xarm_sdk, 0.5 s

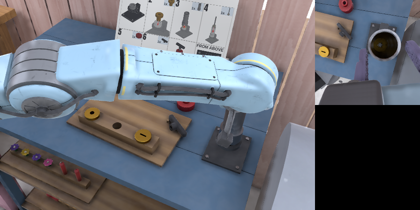R 765 -220 1008, 32 50 -80, 84 -54 0, 60. Camera 385 -581 1483, 34 63 -69, 87 -48 -1
arm.set_servo_cartesian([765.5, -219.8, 1007.9, -179.9, -36.5, 57.4])
arm.set_gripper_position(714)

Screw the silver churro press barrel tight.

arm.set_servo_cartesian([777.8, -205.5, 984.1, -180.0, -36.6, 57.3])
arm.set_gripper_position(252)
